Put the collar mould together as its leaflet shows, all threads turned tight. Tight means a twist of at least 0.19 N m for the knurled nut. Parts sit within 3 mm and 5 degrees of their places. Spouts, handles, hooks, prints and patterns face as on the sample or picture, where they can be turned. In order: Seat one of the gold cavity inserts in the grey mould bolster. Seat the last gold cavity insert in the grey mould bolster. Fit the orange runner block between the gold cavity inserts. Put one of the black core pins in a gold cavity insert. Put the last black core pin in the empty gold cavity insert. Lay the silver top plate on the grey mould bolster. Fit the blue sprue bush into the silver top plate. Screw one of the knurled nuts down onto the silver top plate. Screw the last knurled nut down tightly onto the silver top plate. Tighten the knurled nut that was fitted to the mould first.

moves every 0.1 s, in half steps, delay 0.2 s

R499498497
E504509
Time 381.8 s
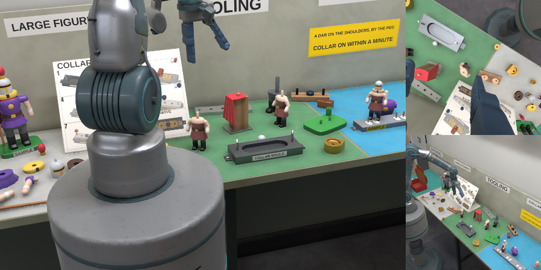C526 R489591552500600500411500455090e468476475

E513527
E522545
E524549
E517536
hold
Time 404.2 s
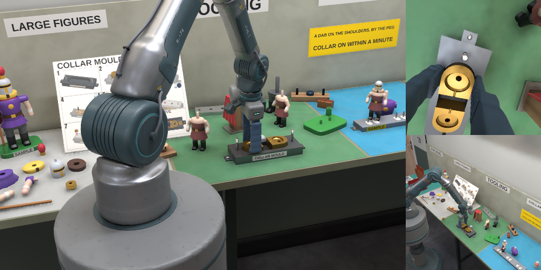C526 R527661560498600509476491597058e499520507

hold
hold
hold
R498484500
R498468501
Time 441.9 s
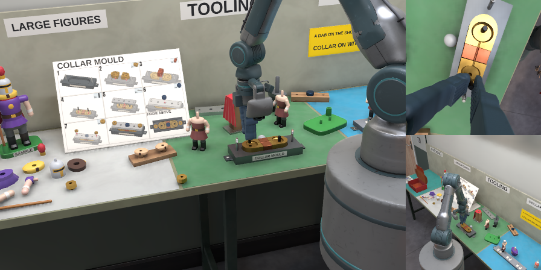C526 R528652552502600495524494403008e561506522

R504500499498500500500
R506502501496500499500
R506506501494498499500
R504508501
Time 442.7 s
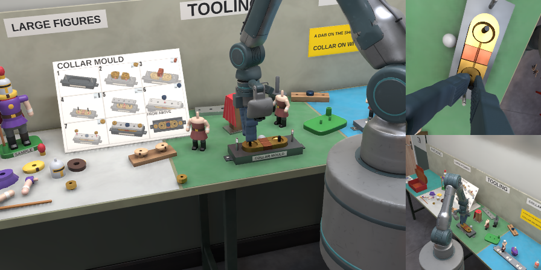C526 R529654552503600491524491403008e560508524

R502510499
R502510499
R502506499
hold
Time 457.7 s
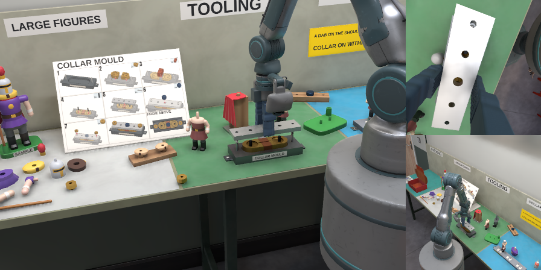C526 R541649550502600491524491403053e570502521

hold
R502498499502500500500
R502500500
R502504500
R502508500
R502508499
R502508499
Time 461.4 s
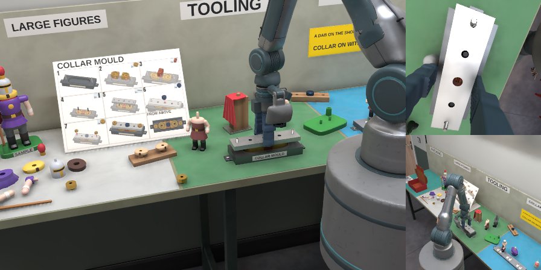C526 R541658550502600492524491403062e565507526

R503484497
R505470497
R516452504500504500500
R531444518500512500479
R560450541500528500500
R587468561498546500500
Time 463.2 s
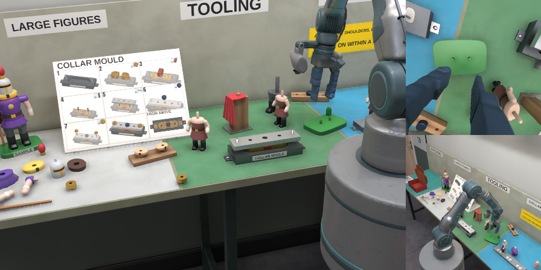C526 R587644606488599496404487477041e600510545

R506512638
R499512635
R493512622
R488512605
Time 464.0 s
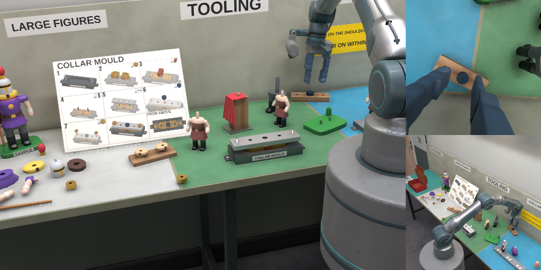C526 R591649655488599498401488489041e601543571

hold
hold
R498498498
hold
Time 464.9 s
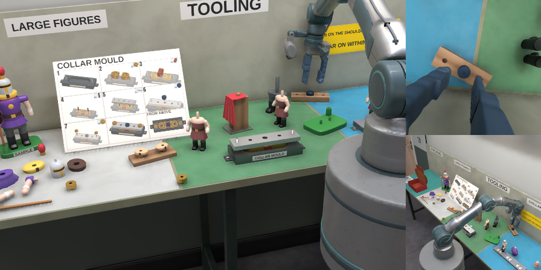C526 R590651658488599499401488489041e601547573

R500542498
R500530498
R504518498
R504508498
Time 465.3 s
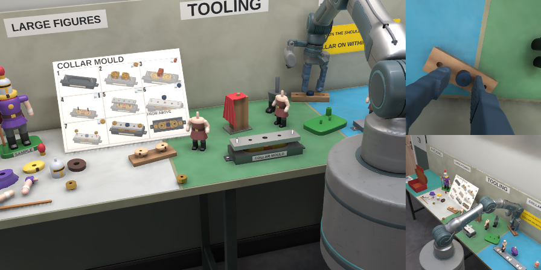C526 R590660658487599498402487489041e601552575

hold
hold
R498498498500500500460
hold
hold
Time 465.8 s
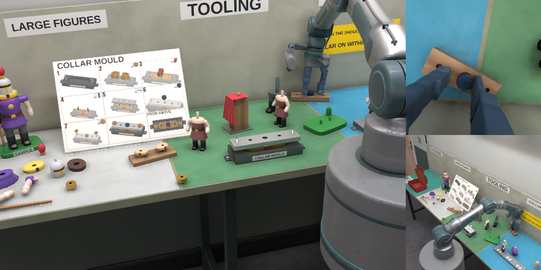C526 R590662658487599498401487489041e601553575

hold
R500496496
hold
hold
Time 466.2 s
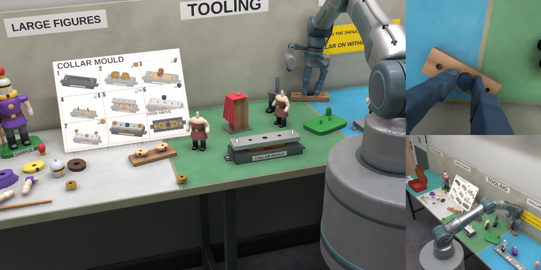C526 R590662659487599498402487489028e601554575

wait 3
R498496496
hold
R498494496
hold
R498496496
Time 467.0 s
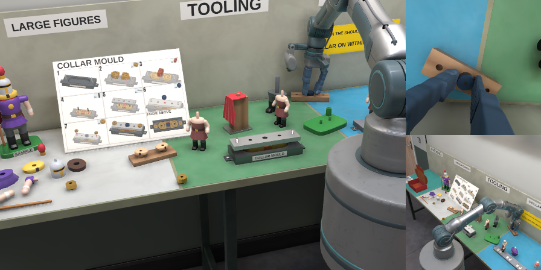C526 R590662658487599498402487489028e601553575

hold
R498490496
R500476498
R501458490
R503442476
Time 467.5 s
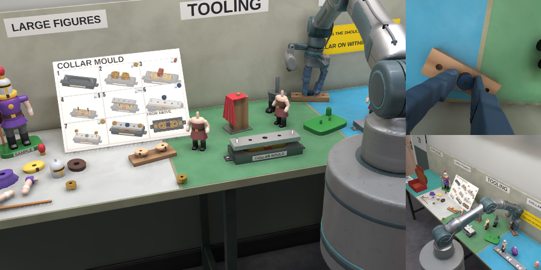C526 R590662658487599498402487489028e601553575

R504438446
R508450412
R507468384
R503476369
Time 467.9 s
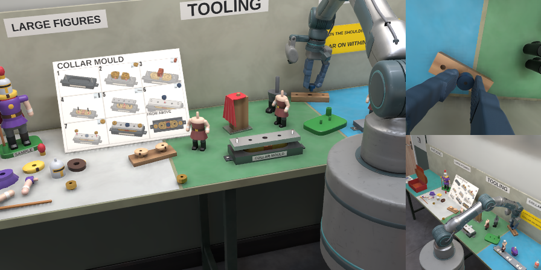C526 R591652654487599499402487489028e602543571

R495480363
R485482362
R475482362498488500500
R467480366498468500500
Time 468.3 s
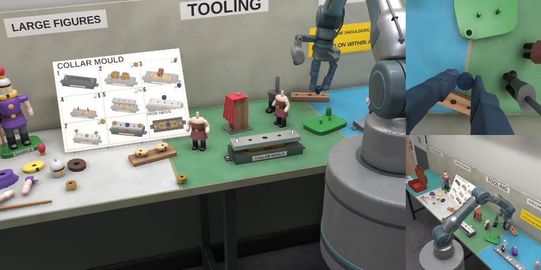C526 R591647629487599499402487489028e602522557

R457480369498446500500
R448482375498428500500
R442482384498416499500
R437484394497410501500
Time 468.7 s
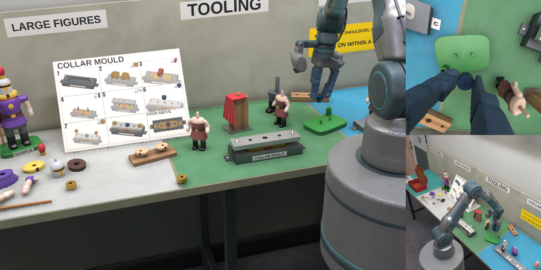C526 R585644603487599497405487470028e599508543

R433484401497410501500
R428484407497410500500
R420482410497410500500
R411484413498410501500
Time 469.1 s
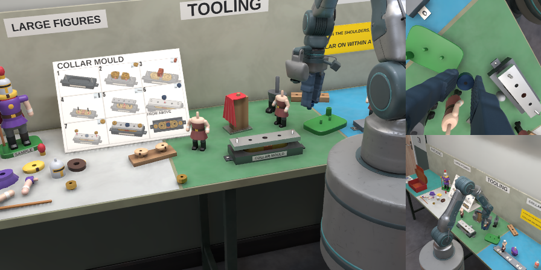C526 R572641579493599490444487418028e590500529

R403488415498416501500
R397496420498426500500
R405514433498442500500
R424536450498462502500
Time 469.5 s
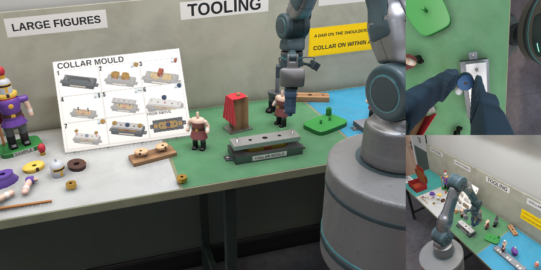C526 R557639564500599487493487401028e583498522

R452548469497480504500
R477544485499490504500
R491530496
hold
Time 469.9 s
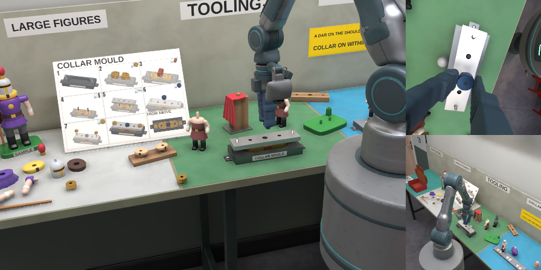C526 R542645553504599486522486404028e572501521

hold
hold
hold
hold
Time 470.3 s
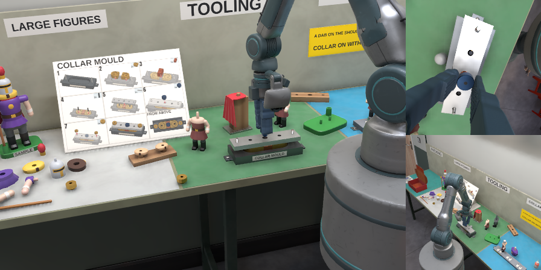C526 R540649552503599487524486404028e569503523

hold
R504498501
R504500501
hold
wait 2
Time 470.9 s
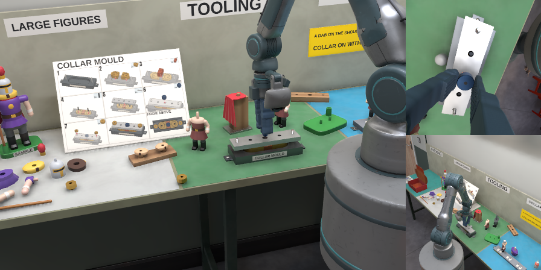C526 R541649553503599486524486404028e569504524

hold
R500500500500500498500
R500504500
R500508500
R502508499
R502508499
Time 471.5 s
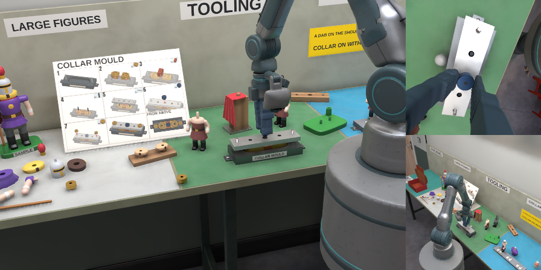C526 R540650553504599487524486404028e568504524

R502508499
R500508500
R500508500
R502508499
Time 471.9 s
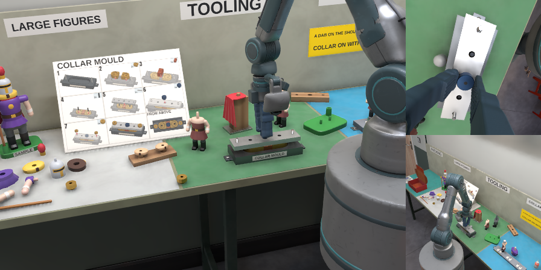C526 R540652553504599487524486404028e567505525

R502506499
hold
hold
hold
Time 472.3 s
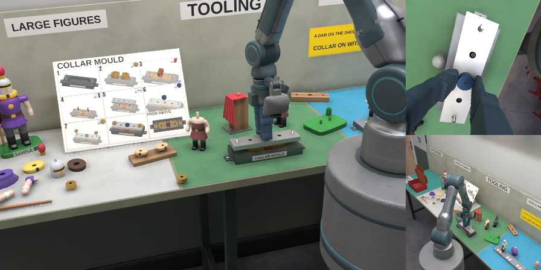C526 R540654553504599487524486404028e566507527

R502498499500500500510
hold
hold
hold
hold
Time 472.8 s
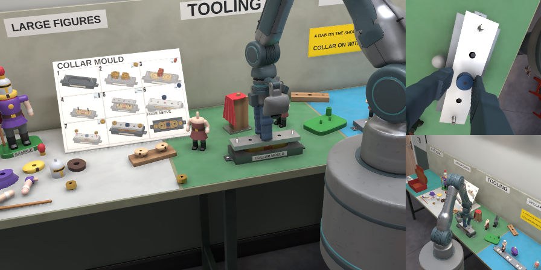C526 R540654553504599487524486404038e566507527

hold
R501486496
R500470494
R492452490500492500500
R477446484502482500503
R450458470503460503500
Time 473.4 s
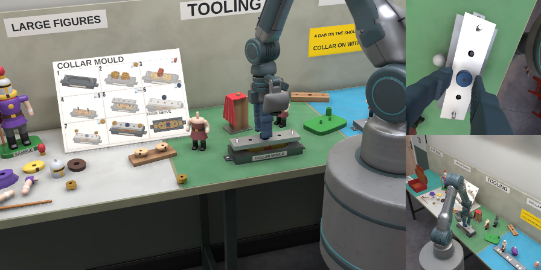C526 R540651552504599487524486404038e567505525

R424480455505442504500
R400498443505424504500
R389506436504416505500
R383510432505412506500
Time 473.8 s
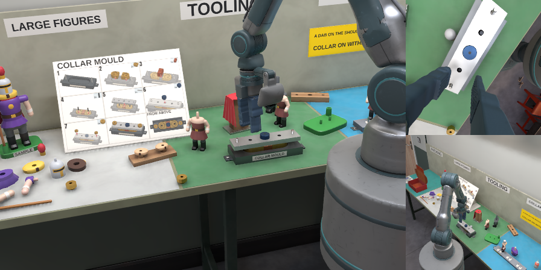C526 R526644545507599492559490420041e563502515

R384514432503412508500
R383520432503412510500
R387524435501412511500
R400524441501422508500
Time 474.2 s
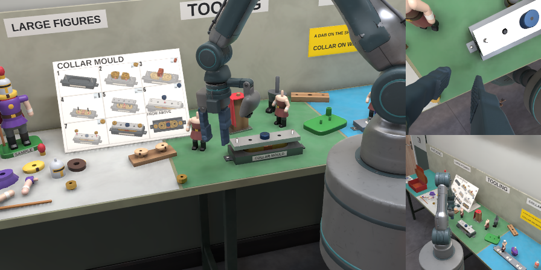C526 R502647531506600499595494468041e550507507

R416522450499434508500
R441518464498454506500
R463510477498470506500
R483504489497486504500
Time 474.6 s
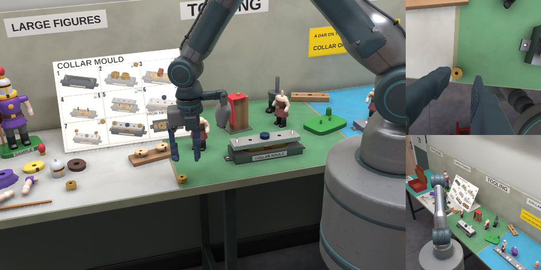C526 R486652522502600501599498512041e541512502

hold
hold
hold
hold
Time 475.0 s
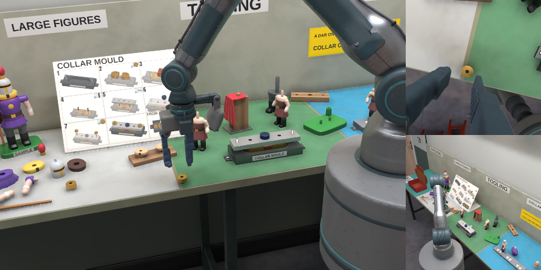C526 R482653520501600500598500521041e538515501

R502508500
R502520502
R502536502
R504544503
R504546501
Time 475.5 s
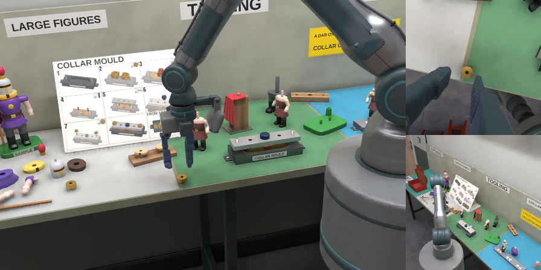C526 R482655520500600500598500521041e537516502

R504540501
R500528498
R498518498
hold
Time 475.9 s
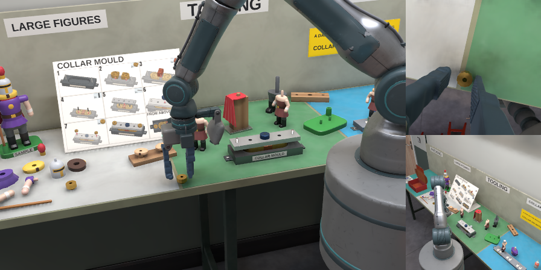C526 R482664521500600499598500521041e532521504

hold
R502496500
R502498500502500500460
hold
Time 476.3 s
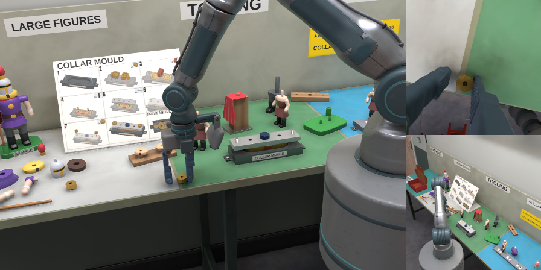C526 R481667521500600500598500521041e531523504

hold
hold
hold
hold
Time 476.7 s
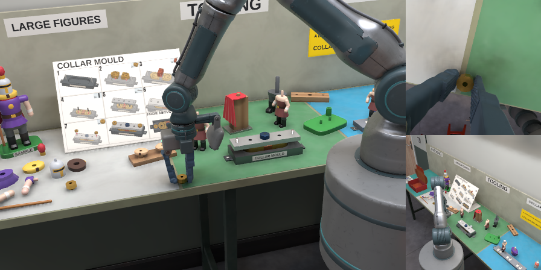C526 R481667521500600500598500521028e531523504

hold
hold
hold
R502496498
R504494499
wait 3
R502484500
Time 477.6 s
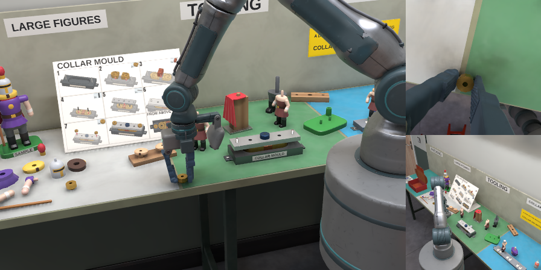C526 R482667521500600500598500521027e531523504

R505468503
R521446515
R544436532500498500500
R571434554
R591444571500498500500
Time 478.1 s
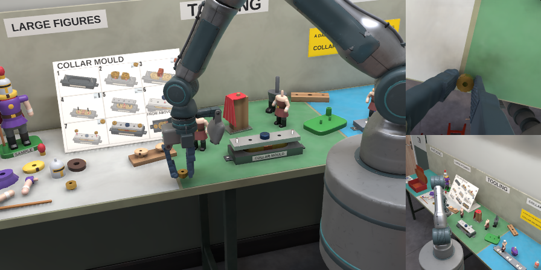C526 R483662522500600500598500521027e534519504

R601450580
R603452580500498498500
R599454578
R594462573500496498500
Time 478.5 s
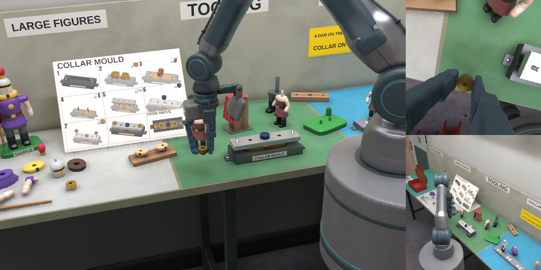C526 R499650534499600500598501522027e548509509

R579482559
R560504543
R533522525
R516528512
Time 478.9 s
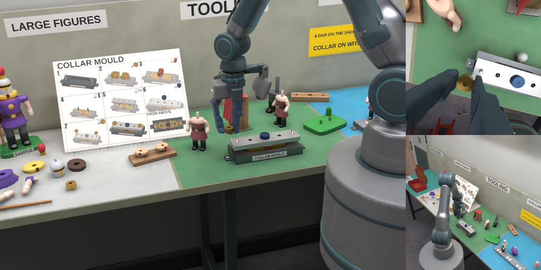C526 R517644549499600499597501524027e562503514

R506520501502500499500
hold
hold
hold
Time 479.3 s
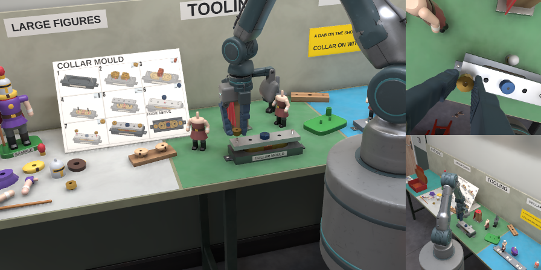C526 R522648552501600500597499524027e561505518

hold
R502500500
R502502500
R502506500
R502506500
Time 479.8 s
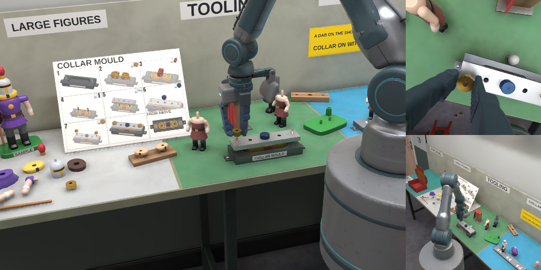C526 R522649552501600500597499524027e561505518

R502508500
R502506500
R502508499
R502506499
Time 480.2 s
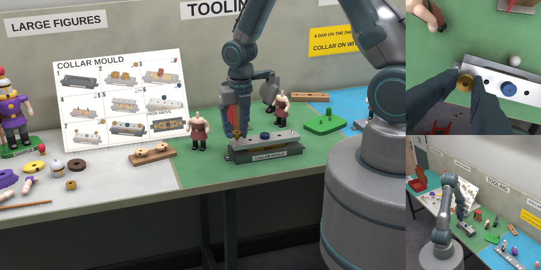C526 R522650552501600500597499524027e560506519

R502508499
R502506500
R502506500
R502496499
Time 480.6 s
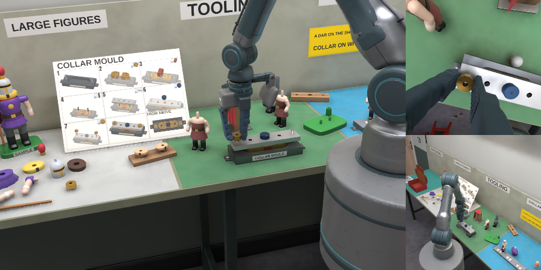C526 R522652552501600500597499524027e558507520

hold
hold
hold
hold
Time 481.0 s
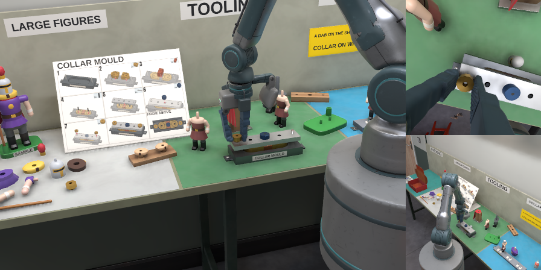C526 R522653552501600500597499524027e558507520

hold
R500498498500520502500
R501498494500546502500
R500498490500578502500
R499498488500602502500
R495498486500616502500
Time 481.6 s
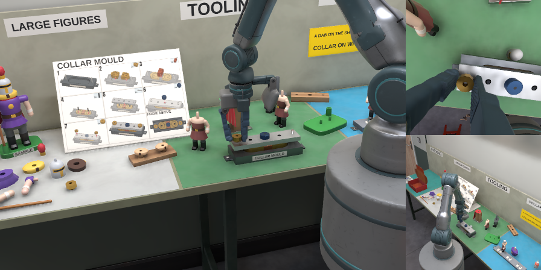C526 R522653552501600500600499504027e558507520

R493498487500620502500
R490498489501622502500
R488498491501622502500
R488498495502622501500
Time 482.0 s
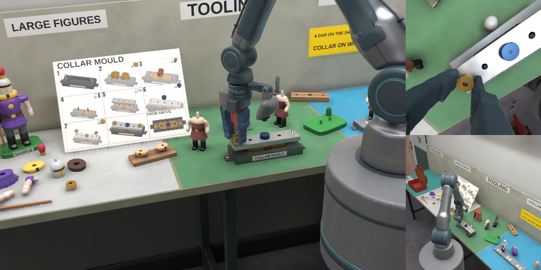C526 R521653549501600500572499431027e557507518

R488498498501622503500
R487498501501622502500
R488498503502622502500
R489498506502622502500
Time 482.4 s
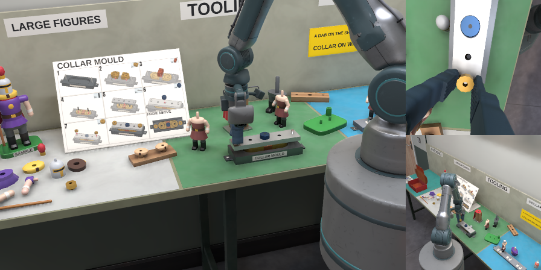C526 R518653548501600499496499400027e556507518

R490498508503622501500
R493498512503622501500
R496498513503624500500
R498498513503622499500
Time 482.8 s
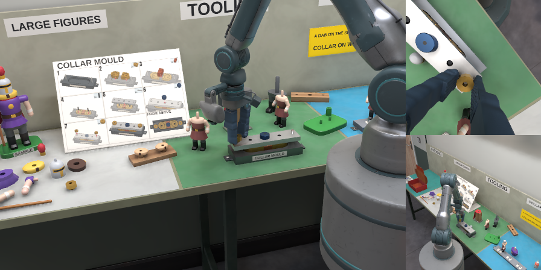C526 R515653549500600499423499437027e555508518

R501498515501622498500
R504498515500622498500
R507498514502622498500
R510498512501622498500
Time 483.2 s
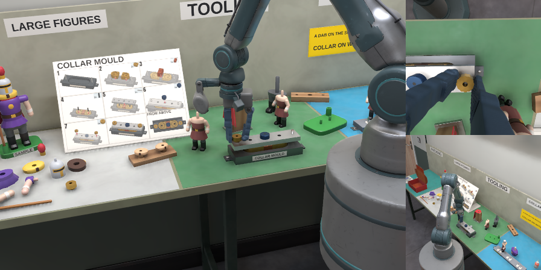C526 R515653552499600499401500517028e555509520

R512498510501622497500
R514498507499622498500
R516498505498622499500
R517498502499620497500
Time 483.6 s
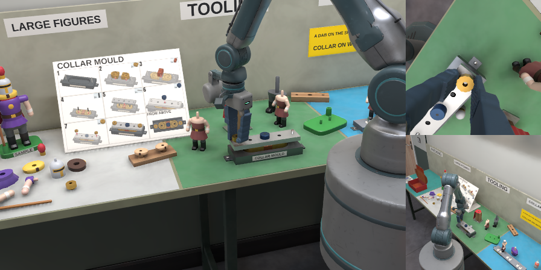C526 R516653555499600500447500585028e556509521

R515498499499614498500
R512498496498594500500
R510498496498568500500
R506498498497538499500
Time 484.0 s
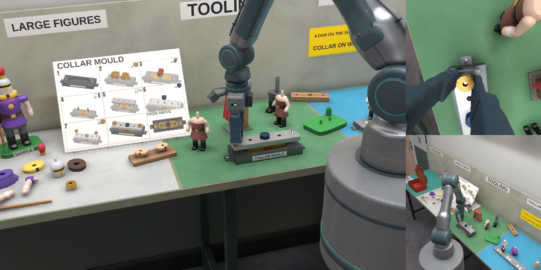C526 R519653555500600501525500597028e557509521

hold
R502498499
hold
hold
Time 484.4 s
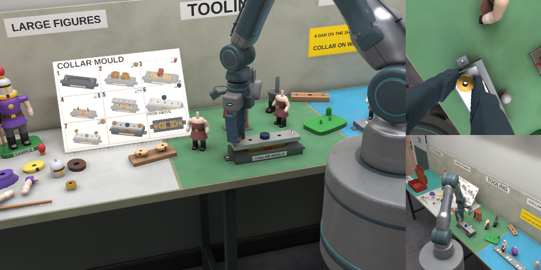C526 R520653555500600500547500588028e557508521

R502498499498500501510
R502498499498500501509
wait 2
R500498500500488500500
R499498503500468500500
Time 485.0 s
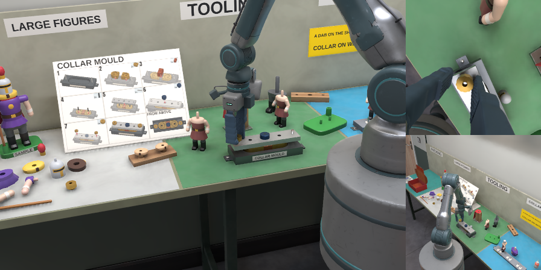C526 R520653555500600500547500588037e557508521

R496496504500440500500
R493496503500410500500
R488496501500390500500
R486496498500382500500
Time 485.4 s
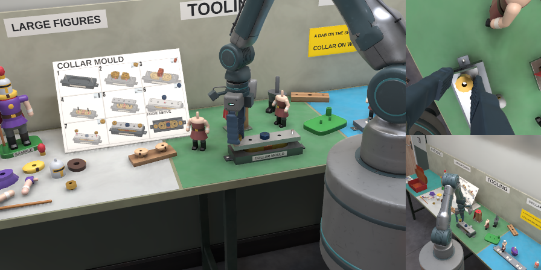C526 R519653555500600500528500596037e557509522

R487496493500380502500
R488496490499378502500
R491496488500378500500
R492498485500378500500
